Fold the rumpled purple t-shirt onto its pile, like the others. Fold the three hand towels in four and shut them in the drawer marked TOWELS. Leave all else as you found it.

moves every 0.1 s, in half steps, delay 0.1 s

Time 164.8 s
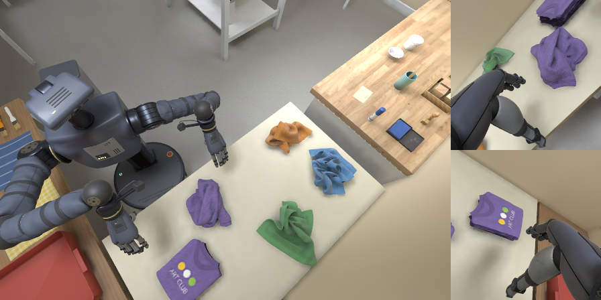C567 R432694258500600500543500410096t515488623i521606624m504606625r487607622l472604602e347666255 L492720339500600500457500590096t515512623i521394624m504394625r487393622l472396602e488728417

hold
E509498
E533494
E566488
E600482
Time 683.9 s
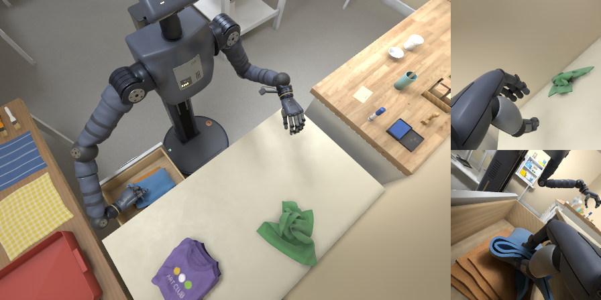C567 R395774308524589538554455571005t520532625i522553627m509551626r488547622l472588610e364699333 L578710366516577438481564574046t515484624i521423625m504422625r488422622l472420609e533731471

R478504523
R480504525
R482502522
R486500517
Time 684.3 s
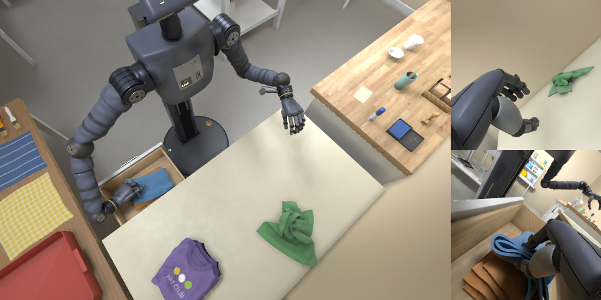C567 R390775314524589538554455571005t520532625i522553627m509551626r488547622l472588610e360697336 L578710366516577438481564574046t515484624i521423625m504422625r488422622l472420609e533731471

R490500512
hold
hold
hold
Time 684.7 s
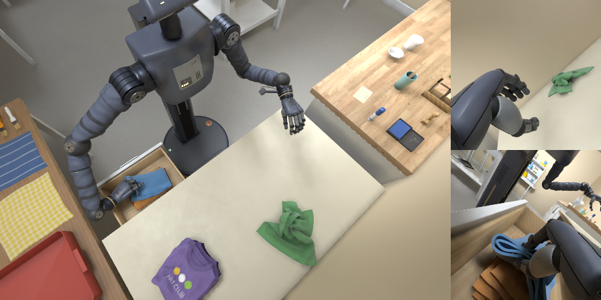C567 R388775316524589538554455571005t520532625i522553627m509551626r488547622l472588610e358696338 L578710366516577438481564574046t515484624i521423625m504422625r488422622l472420609e533731471

hold
R500502497
R504506493500498503500
R506508489498498506500
R509508486496500507500
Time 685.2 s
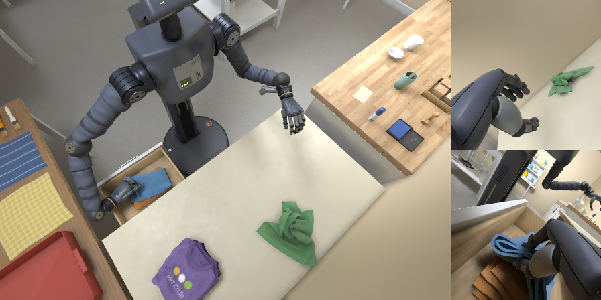C567 R388776315524589538554455571005t520532625i522553627m509551626r488547622l472588610e359697337 L578710366516577438481564574046t515484624i521423625m504422625r488422622l472420609e533731471

R507506485497500510500
R506504484497502513500
R506500484496502515500
R504500485496502515500
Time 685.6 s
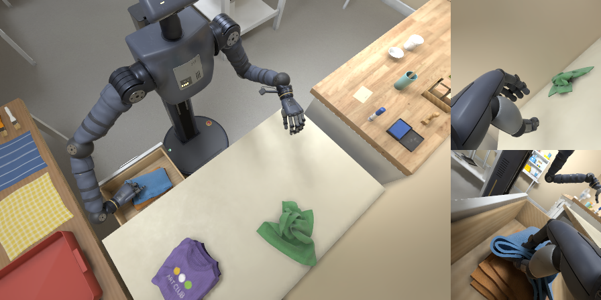C567 R389777312517592536557461572006t520531625i522553626m509551626r488547622l472588610e360697336 L578710366516577438481564574046t515484624i521423625m504422625r488422622l472420609e533731471

R503500487497502513500
R500500490498502509500
R499500494499500504500
hold
